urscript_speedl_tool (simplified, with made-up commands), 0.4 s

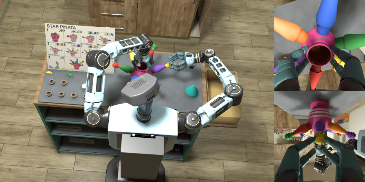R 262 1502 1128, -96 27 -3, 3 0 -100, 23, tips 19 -18 131, 19 21 131, -19 16 131, -19 -18 131. L 94 1535 1119, 0 100 0, -95 0 32, 53, tips 19 35 131, 19 -34 131, -19 -36 130, -19 36 131. Base. Camera 2566, 3 85 52, 100 -4 0

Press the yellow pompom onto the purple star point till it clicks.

right: speedl(in_tool([-0.003, 0.000, -0.011, 0.00, 0.00, 0.00]), a=5)
right: rq_move(204)
right: set_thumb([0.000, 0.000, 0.000])
right: set_index([0.000, 0.008, 0.002])
right: set_middle([0.000, 0.000, 0.000])
right: set_ring([0.000, -0.003, 0.000])
left: speedl(in_tool([-0.001, -0.001, -0.007, 0.00, 0.00, 0.00]), a=5)
left: rq_move(164)
left: set_thumb([0.001, 0.033, 0.006])
left: set_index([-0.005, -0.040, 0.007])
left: set_middle([-0.005, -0.049, 0.010])
left: set_ring([-0.005, 0.050, 0.009])
set_base([0.000, 0.000, 0.000])
